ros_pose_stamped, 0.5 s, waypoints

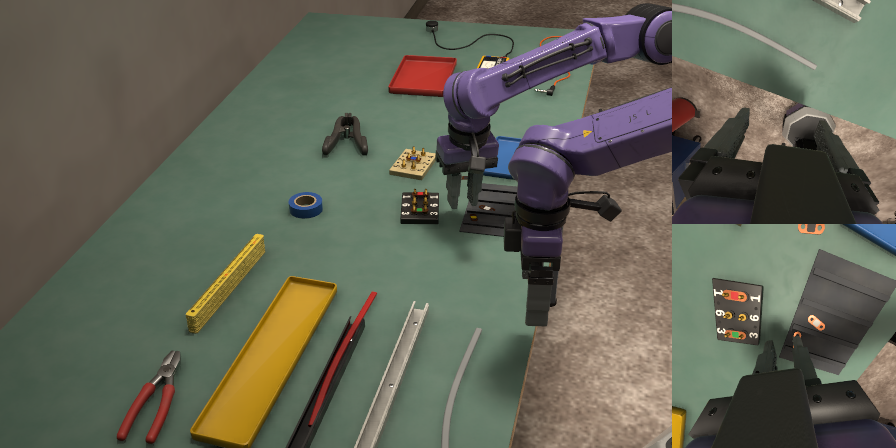R 642 -11 47, 5 -10 -99, -94 -35 -1, 26. L 540 340 111, 0 0 -100, 0 -100 0, 94. Camera 644 1345 880, 14 -83 -55, -99 -13 -5
right_pose: {position: {x: 0.6417, y: -0.0114, z: 0.0470}, orientation: {x: 0.819, y: -0.571, z: 0.048, w: 0.025}}
right_gripper: {position: 0.0258}
left_pose: {position: {x: 0.5404, y: 0.3401, z: 0.1112}, orientation: {x: 1.000, y: 0.000, z: 0.000, w: 0.000}}
left_gripper: {position: 0.0940}

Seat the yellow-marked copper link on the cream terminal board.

right_pose: {position: {x: 0.6216, y: -0.0120, z: 0.0350}, orientation: {x: 0.656, y: -0.755, z: 0.002, w: 0.000}}
right_gripper: {position: 0.0268}
left_pose: {position: {x: 0.5403, y: 0.3400, z: 0.1102}, orientation: {x: 1.000, y: 0.000, z: 0.000, w: 0.000}}
